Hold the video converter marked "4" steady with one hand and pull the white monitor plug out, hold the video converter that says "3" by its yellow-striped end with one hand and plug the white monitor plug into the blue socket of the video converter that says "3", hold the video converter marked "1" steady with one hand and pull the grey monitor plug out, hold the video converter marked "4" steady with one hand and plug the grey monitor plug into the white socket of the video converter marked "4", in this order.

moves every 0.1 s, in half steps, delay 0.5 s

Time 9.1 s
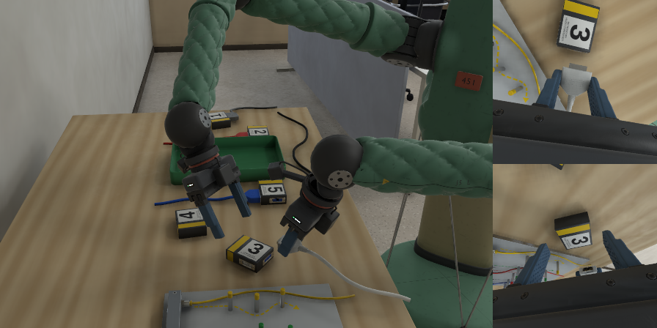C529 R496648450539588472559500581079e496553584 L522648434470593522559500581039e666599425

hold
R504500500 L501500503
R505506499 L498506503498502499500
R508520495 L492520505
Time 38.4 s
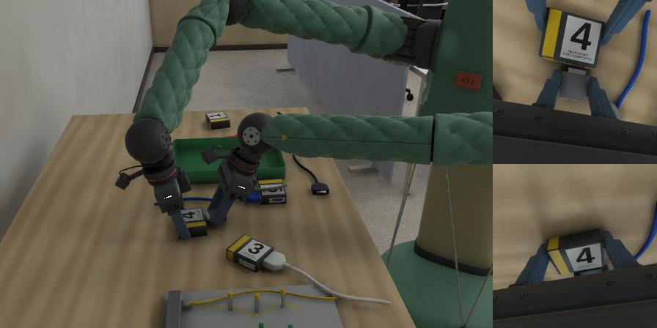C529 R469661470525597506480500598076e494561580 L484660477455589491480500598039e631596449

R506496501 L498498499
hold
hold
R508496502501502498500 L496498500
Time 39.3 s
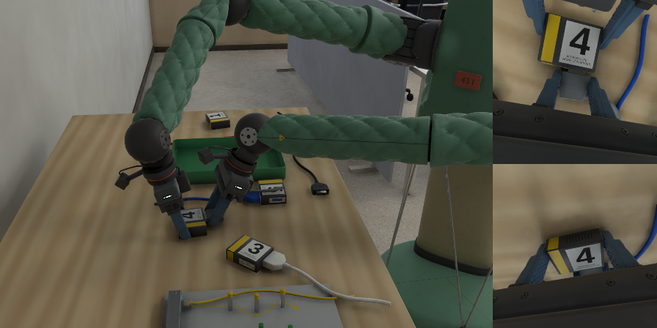C529 R469661470525597505480500598076e494561581 L482660477454588491481500598039e630596450

hold
hold
R511496502501498498500 L498498499
R506496501 L503498499500500500500
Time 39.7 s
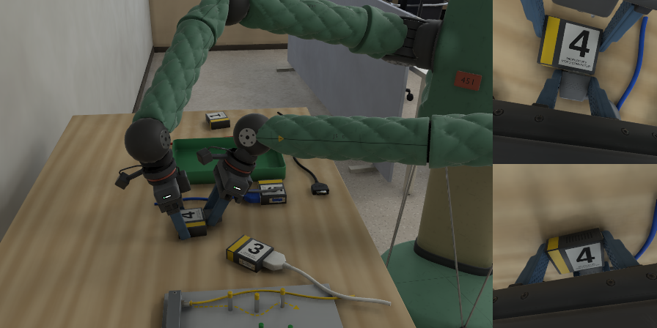C529 R469661470525597505481500598076e494561581 L481660476454588491481500598039e629597450

R503494502502496501500 L504496500
R501494503501496503500 L506496501498500499500
hold
R499496502
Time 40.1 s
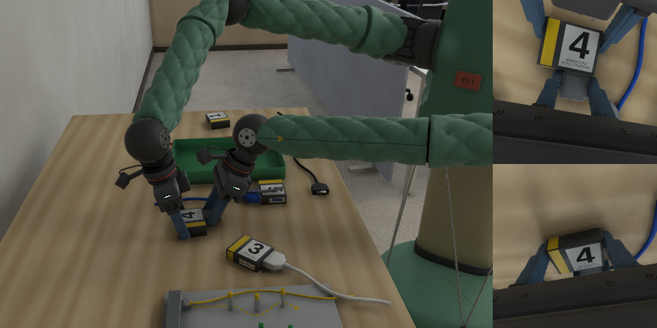C529 R469661470526597505481500598076e494561581 L481660476454588491481500598039e629597450

hold
hold
R499494502499498502518 L503496502498500499514
R501494503
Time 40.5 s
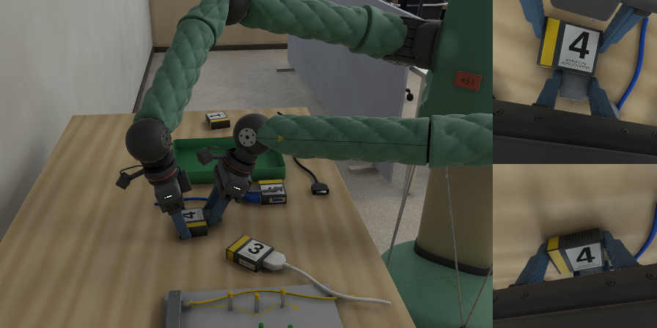C529 R469661470525597505480500598076e494561581 L481660476454588491480500598039e630597450

R501496503502498501500 L503496502500500500500
R502496501 L502496501
R503492499 L502494501
R499486502 L505488503
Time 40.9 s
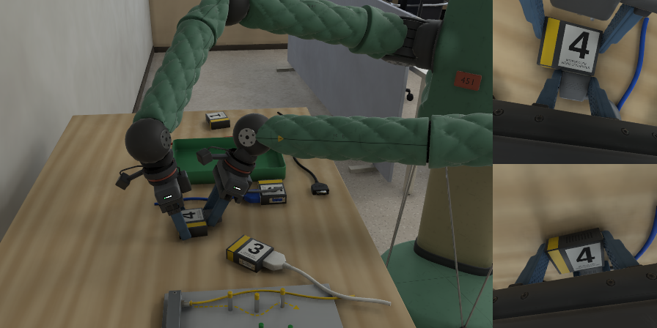C529 R469661470526597505480500598076e494561580 L481660476454588491480500598039e630597450

R495464501 L516466505
R489438498 L525442506e502474497
R481412496 L534418506
R479400496 L538406507
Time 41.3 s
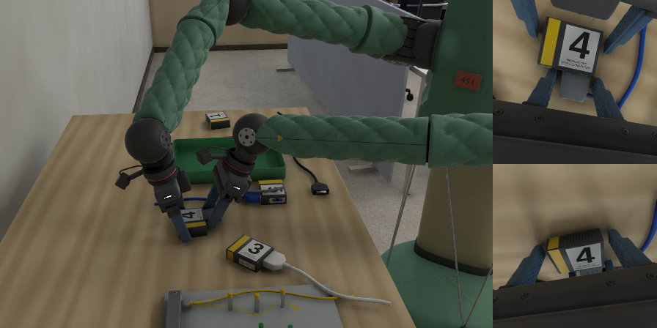C529 R469661470525597506479500598094e494561580 L481660476454588491480500598053e629597450

R480408498 L538410507
R483424497 L531424507e507468497
R488446497e509496470 L523442505
R494466499e508500472 L514460504
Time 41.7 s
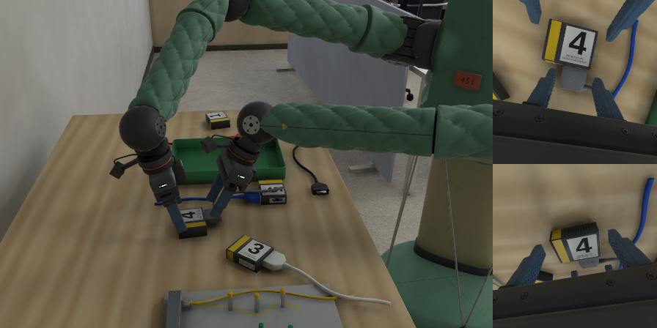C529 R466652470525597506479500598094e495559581 L484652477454588490480500598053e631592449

R498480499 L511478502
L506490501
hold
R503496502
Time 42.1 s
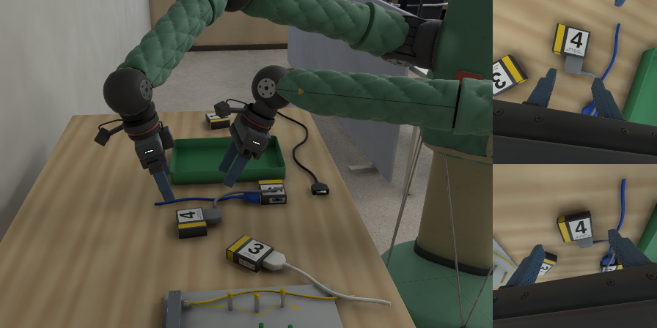C529 R462634469525597506479500598094e497553581 L492634479454588490480500598053e637582444

hold
hold
hold
hold
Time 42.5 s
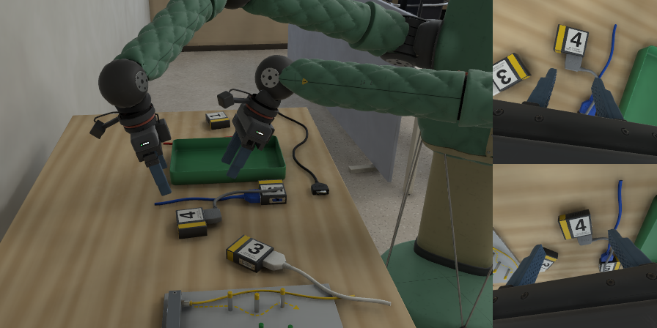C529 R461631468525597506479500598094e498551580 L493630479454588491480500598053e639579444

hold
hold
hold
hold
hold
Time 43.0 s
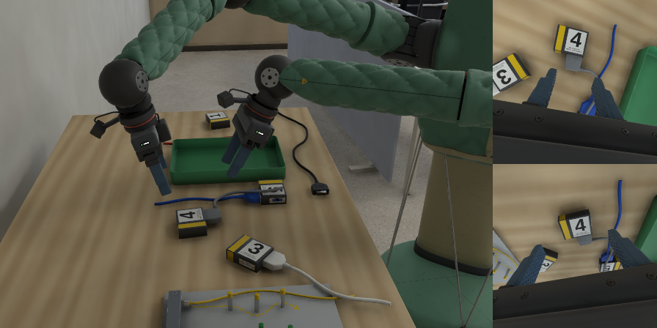C529 R461631469525597506479500598094e498551581 L493630479454588491480500598053e639578444

hold
hold
hold
hold
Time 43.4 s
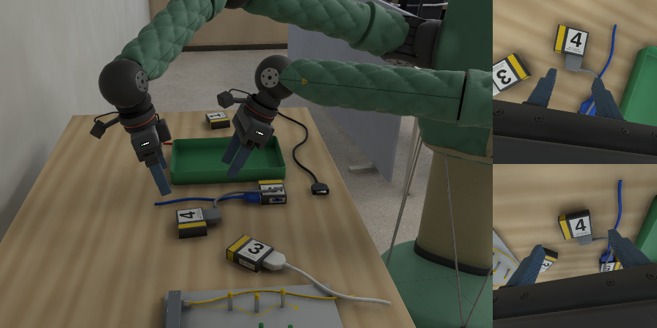C529 R461631469525597506479500598094e498551581 L493630479454588491480500598053e639578444

done
